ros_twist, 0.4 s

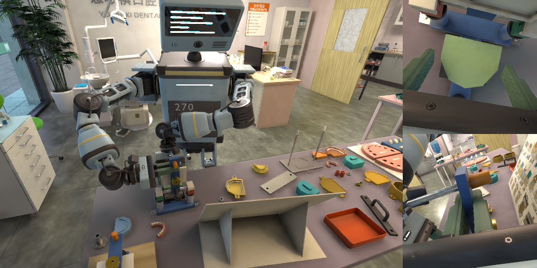R 480 -74 228, -26 97 1, 96 25 -12, 11. L 398 -97 98, 41 10 -91, 25 -97 0, 92. Base. Camera 1057 -15 678, -87 5 -48, 4 100 2

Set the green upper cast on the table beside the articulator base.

right_twist: {linear: {x: 0.000, y: 0.000, z: 0.000}, angular: {x: 0.00, y: 0.00, z: 0.00}}
right_gripper: {position: 0.010}
left_twist: {linear: {x: 0.014, y: 0.002, z: -0.028}, angular: {x: 0.01, y: 0.00, z: -0.02}}
left_gripper: {position: 0.092}
cmd_vel: {linear: {x: 0.000, y: 0.000}, angular: {z: 0.000}}
